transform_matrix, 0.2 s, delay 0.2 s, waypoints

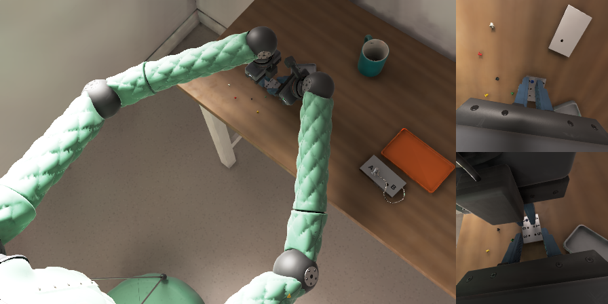R 963 72 878, -2 71 -71, 100 3 0, 39. L 956 114 878, 0 0 -100, 100 -6 0, 15. Camera 441 -364 2135, 19 30 -93, 65 -75 -11
right matrix: -0.018 1.000 -0.020 0.963 0.708 0.027 0.705 0.072 0.706 -0.002 -0.709 0.878; gripper: 0.039
left matrix: 0.057 0.998 -0.001 0.956 0.998 -0.057 -0.004 0.114 -0.005 -0.001 -1.000 0.878; gripper: 0.015

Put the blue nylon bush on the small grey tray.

right matrix: -0.020 1.000 -0.019 0.964 0.708 0.027 0.706 0.072 0.706 0.001 -0.708 0.879; gripper: 0.030
left matrix: 0.064 0.998 -0.002 0.956 0.998 -0.064 -0.003 0.115 -0.003 -0.002 -1.000 0.876; gripper: 0.005
